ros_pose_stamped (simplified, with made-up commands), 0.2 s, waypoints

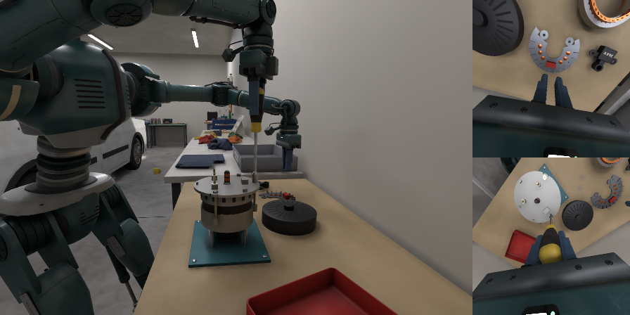R 503 34 332, 0 0 -100, 16 99 0, 29. L 573 336 131, 0 0 -100, -46 89 0, 15. Base. Camera 588 -521 327, -23 95 -19, 97 24 0
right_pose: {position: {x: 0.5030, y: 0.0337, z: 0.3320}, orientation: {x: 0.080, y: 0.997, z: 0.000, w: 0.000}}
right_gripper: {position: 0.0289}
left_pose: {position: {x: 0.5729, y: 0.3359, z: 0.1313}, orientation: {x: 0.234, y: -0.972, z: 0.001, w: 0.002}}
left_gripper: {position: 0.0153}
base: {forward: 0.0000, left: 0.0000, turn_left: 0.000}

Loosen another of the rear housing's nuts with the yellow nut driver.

right_pose: {position: {x: 0.5028, y: 0.0342, z: 0.3325}, orientation: {x: -0.176, y: 0.984, z: 0.006, w: 0.001}}
right_gripper: {position: 0.0000}
left_pose: {position: {x: 0.5728, y: 0.3360, z: 0.1314}, orientation: {x: 0.234, y: -0.972, z: 0.001, w: 0.002}}
